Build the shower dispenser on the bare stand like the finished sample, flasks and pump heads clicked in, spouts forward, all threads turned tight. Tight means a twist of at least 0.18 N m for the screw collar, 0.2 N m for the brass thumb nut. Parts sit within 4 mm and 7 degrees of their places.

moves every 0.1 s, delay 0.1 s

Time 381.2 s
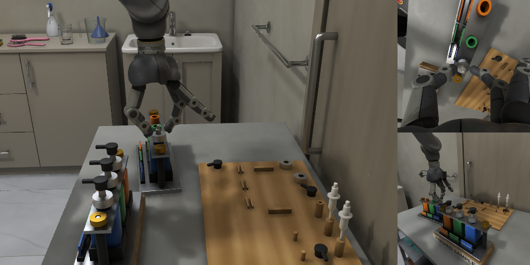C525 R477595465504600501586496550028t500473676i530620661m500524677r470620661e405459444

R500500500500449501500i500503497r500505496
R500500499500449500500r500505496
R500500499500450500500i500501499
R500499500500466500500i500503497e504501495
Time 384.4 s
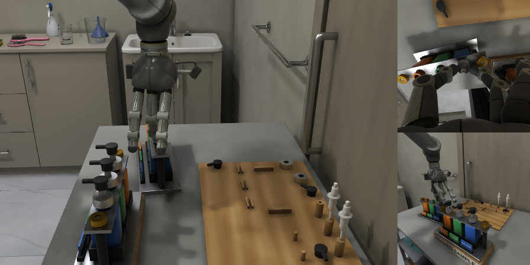C525 R477597465500600496488496401024t500475675i530614665m500523677r470614665e397470471

Rt500503499i500500501m500496499
R500498499500494500500t500501500m500498500
R501495499500486500500t500499500i500499500m500501500
R501496499500470500500i500499500m500501500
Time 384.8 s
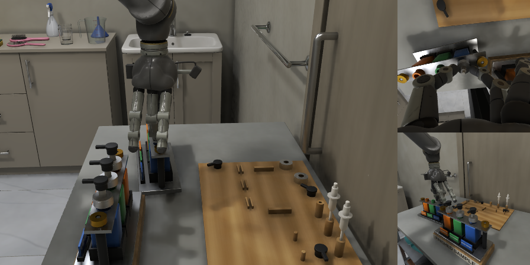C525 R477596465500600496492496400024t500475675i530615665m500522677r470614665e397469470

R500498500500455500500i500501498r500501499
R500499500500448500500t500499500i500507495m500501500r500506496
R500499500500446500500t500499501i500507495m500501501r500508494
R500500500500446500500t500498501i500508494m500502501r500508494
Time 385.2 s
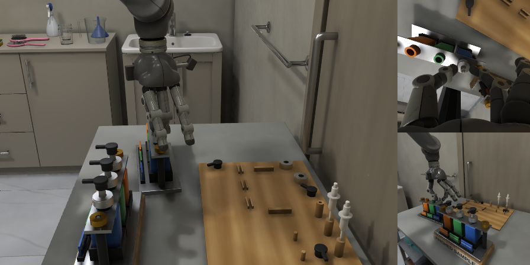C525 R477595465502600497551496414026t500475675i530616664m500523677r470616664e399464462

R500500500500447500500i500505496r500504496
R500499500500447501500t500499500i500504497r500504496
R500499500500446501500r500504496
R500500500500447500500e506497484
